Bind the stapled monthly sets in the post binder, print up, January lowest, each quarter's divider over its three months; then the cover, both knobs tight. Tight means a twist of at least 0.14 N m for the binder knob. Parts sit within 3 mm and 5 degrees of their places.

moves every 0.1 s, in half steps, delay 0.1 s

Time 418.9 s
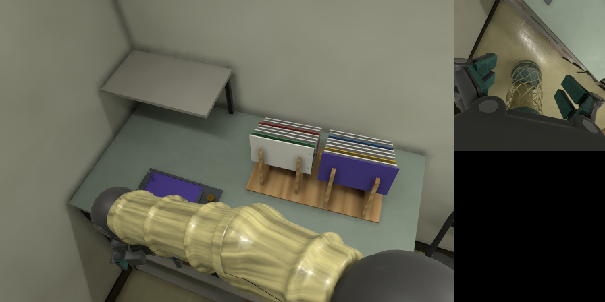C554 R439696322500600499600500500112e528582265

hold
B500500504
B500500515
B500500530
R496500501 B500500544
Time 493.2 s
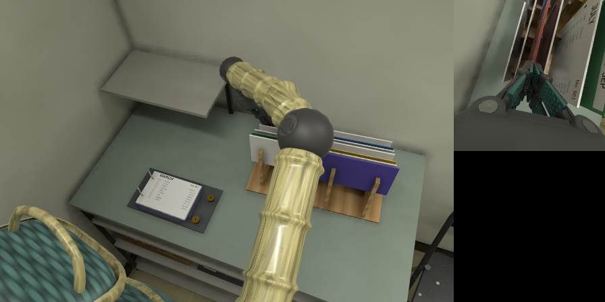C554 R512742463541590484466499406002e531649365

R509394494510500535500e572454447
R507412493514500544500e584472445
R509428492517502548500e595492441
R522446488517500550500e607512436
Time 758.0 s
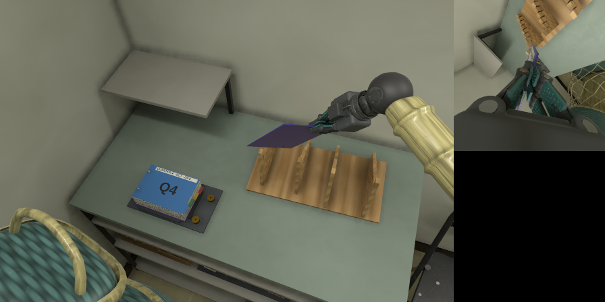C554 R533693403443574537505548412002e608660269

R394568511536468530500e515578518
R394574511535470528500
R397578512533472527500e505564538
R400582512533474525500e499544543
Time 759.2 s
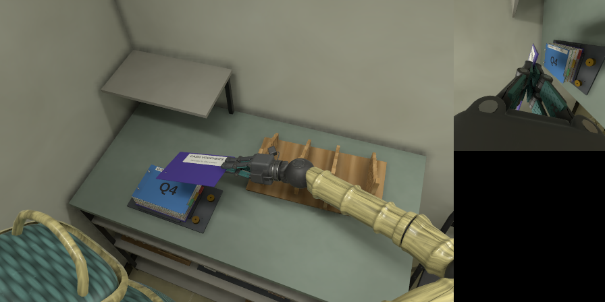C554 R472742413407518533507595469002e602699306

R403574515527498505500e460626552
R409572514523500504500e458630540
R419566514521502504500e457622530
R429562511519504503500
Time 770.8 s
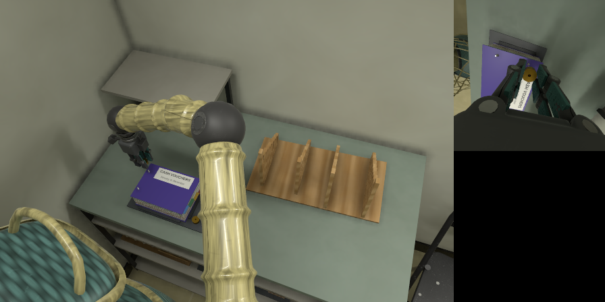C554 R396767439501600501538499592023e482653376

R500532498e512538512
R500524500
R498514498
hold
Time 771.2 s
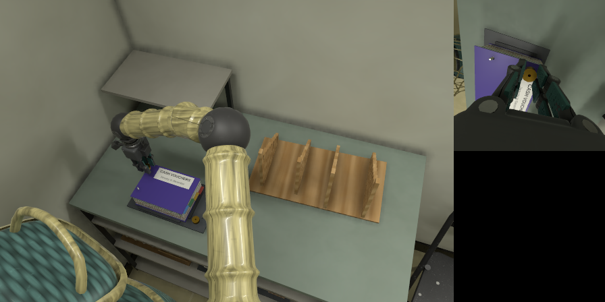C554 R396773439500600500538499592023e483658378

hold
hold
hold
hold
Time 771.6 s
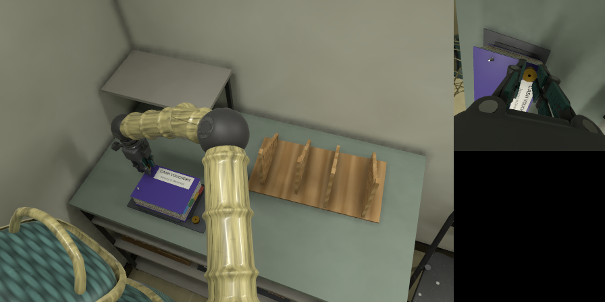C554 R396773438501600501538499592023e483658378

hold
R502500502
R502502502
R502506500
R500508500
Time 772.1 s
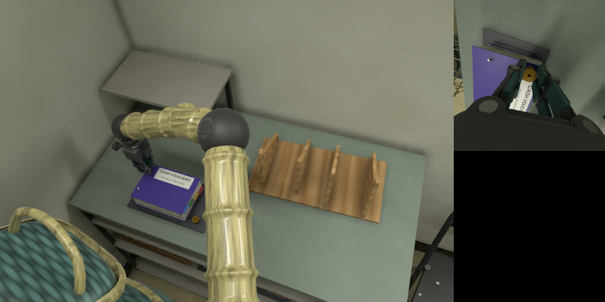C554 R396774439500600501539499592023e483659378

R500508500
R500510500
R500510500
R500508500
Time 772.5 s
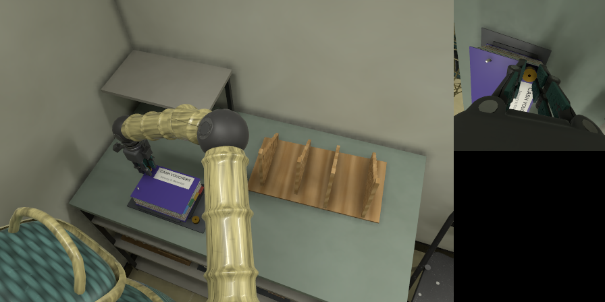C554 R396776439501600500538499592023e483660378

R500500500
hold
hold
hold
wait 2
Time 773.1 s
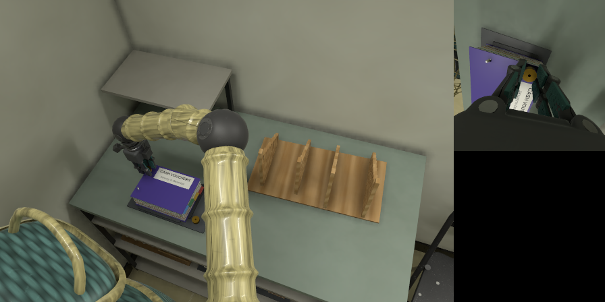C554 R396776439501600500539499592023e483660378

R500500500500544502505
R500498500500586502500e476470490
R500498500500594500500e472472491
R500498500500590500500e489490496
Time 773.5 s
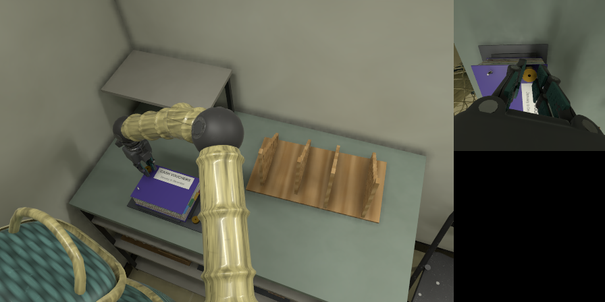C554 R396776439500600500578500563024e479655377

R502498500500588500500e498496498
R502498500500586502500e504502501
R500498500502586502500e502498500
R500498500500588502500e504504501
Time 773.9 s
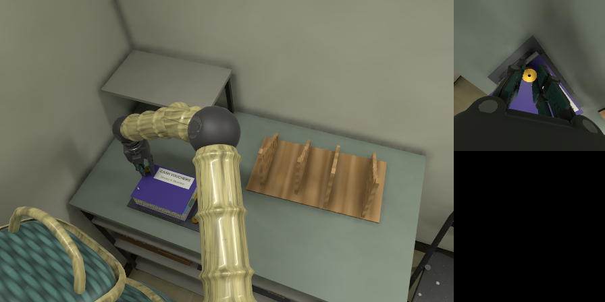C554 R396776439501600501600499502024e478655377

R500498500500588502500e502504502
R500498500500588502500e504502501
R500498500500588502500e496498501
R500498500500586502500e502500500
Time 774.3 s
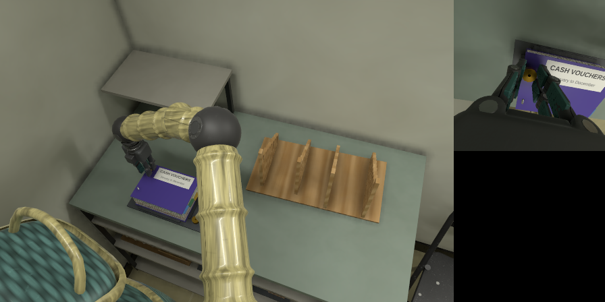C554 R396776439501600500579500439024e478656377

R500498500502586502500e500498500
R500500500502588502500e504502501
R500498500500588502500e498496498
R500498500500576502500e498496498
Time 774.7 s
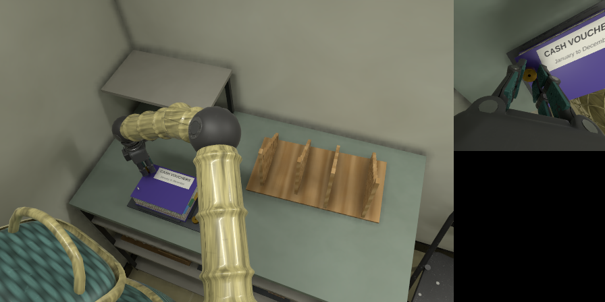C554 R396776439501600500524500403024e478656377

R500498500500542500500
R500498500500512500500
hold
hold
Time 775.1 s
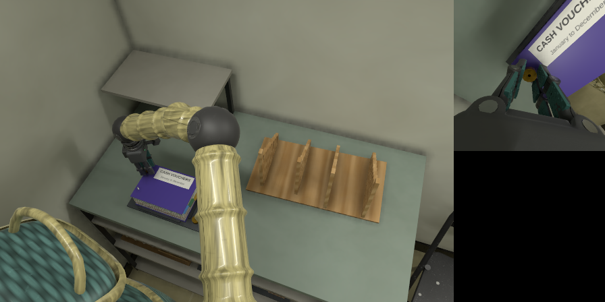C554 R396776439501600500506500400024e478655377

R500500500500500500514
hold
hold
hold
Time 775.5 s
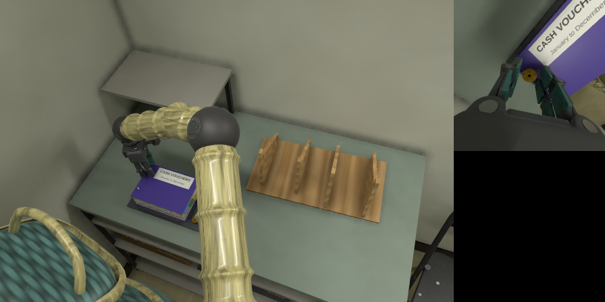C554 R396776439501600500506500400038e478655377

R500500498500486500500
R500500500500446500500e521518506
R500500500500408500500e532532511
R502500500500394498500e532536511
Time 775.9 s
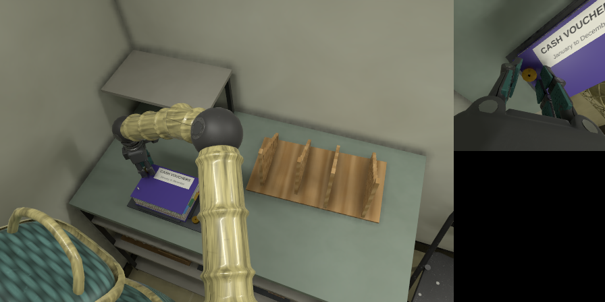C554 R396776439500600500543500410038e482659378

R500502498500392498500
R500500500500394498500e526532508
R500500500500396500500
R500500500500398500500e523530506
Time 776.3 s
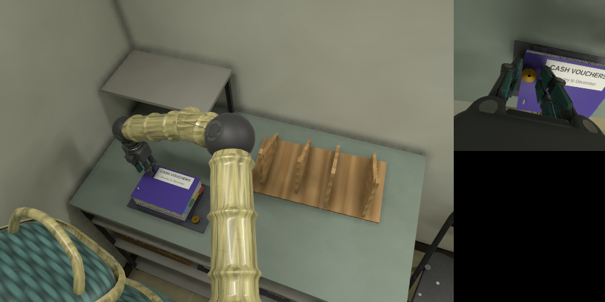C554 R396776439500600500595500469038e488666380

R500500500500398498500e523530504
R500502498500396498500e528546507
R498502498500396498500e544588510
R500502500500400498500e546612510
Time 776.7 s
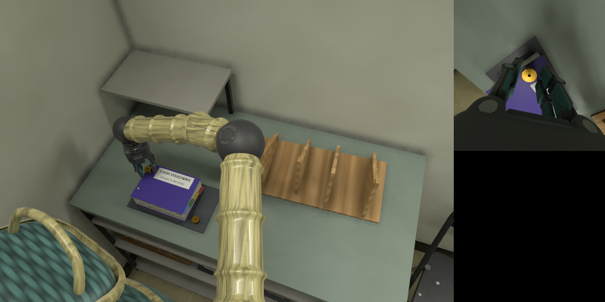C554 R396776438500600501589499546038e495678382

R502502502500402498500e531574503
R500500500500402500500e514528500
R497500496500402498500e506512499
R498500498500402498500e502510500
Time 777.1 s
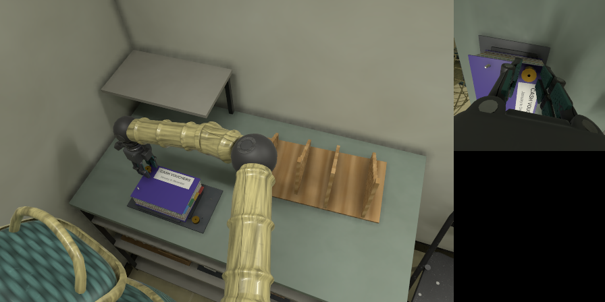C554 R396776438500600500525499597038e499689382

R500500502500402498500e502510500
R500500500500402500500e506508499
R500500498500402500500e504510501
R500498500500402498500e502508500
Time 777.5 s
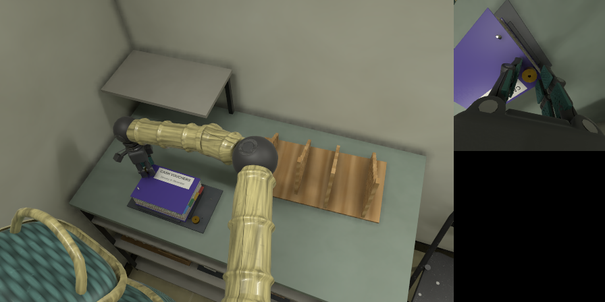C554 R396776439500600500460500592038e500691382

R500500500500402498500e500508500
R500504498500400498500e502512500
R500498502500400500500
R500500500500404500500
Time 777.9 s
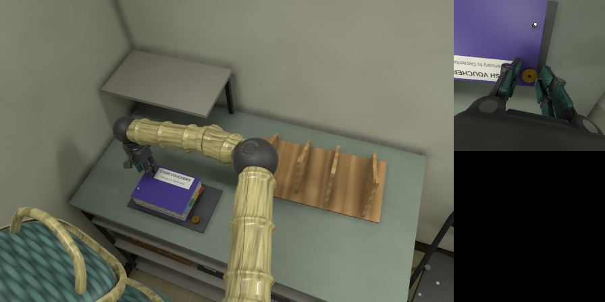C554 R396776439500600500405500531038e500692382

R500498500500432498500e502510500
R500500498500472500500
R500502500500494500500
hold
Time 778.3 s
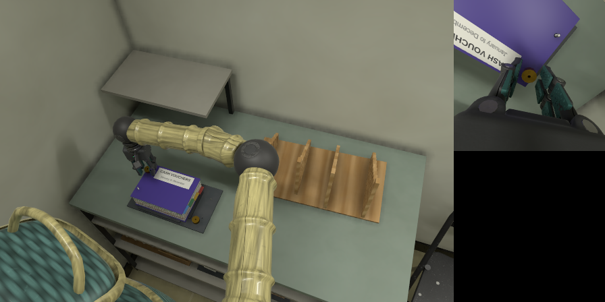C554 R396776439500600500400500509038e500694382

R500498498500500500481
hold
hold
hold
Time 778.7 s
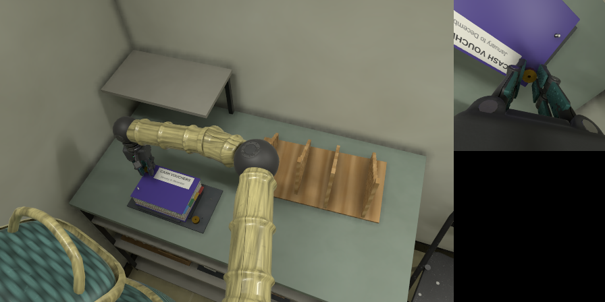C554 R396776439500600500400500509023e500694382

R500500500500502500500
R500500500500532500500
R500500500500572500500e496494501
R500500500500594500500
R502500500500600502500e502492500
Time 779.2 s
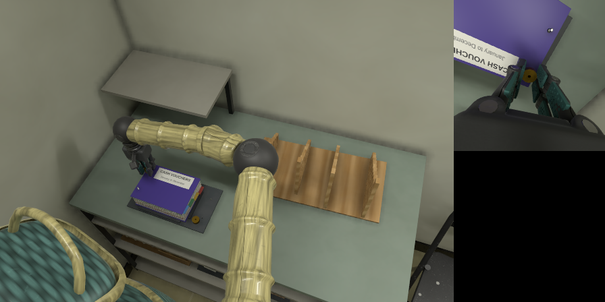C554 R396776439500600500410500544023e499692382

R502500500502600502500e504496499
R502500500502600502500e502494500
R502500500500600502500e498490500
R502500500500600502500e498490500
